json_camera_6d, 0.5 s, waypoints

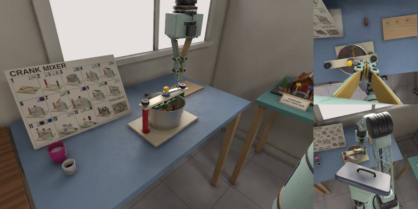R 95 -127 753, -3 86 51, 89 -22 41, 0. Base. Camera 488, 3 -86 -51
{"arm": {"position": [0.095, -0.127, 0.753], "rotation": [-0.464, -0.463, 0.755, 0.885, -0.216, 0.412], "gripper": 0.000}, "base": [0.000, 0.000, 0.000]}

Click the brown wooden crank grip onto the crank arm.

{"arm": {"position": [0.094, -0.119, 0.758], "rotation": [-0.464, -0.463, 0.755, 0.885, -0.216, 0.412], "gripper": 0.000}, "base": [0.000, 0.000, 0.000]}
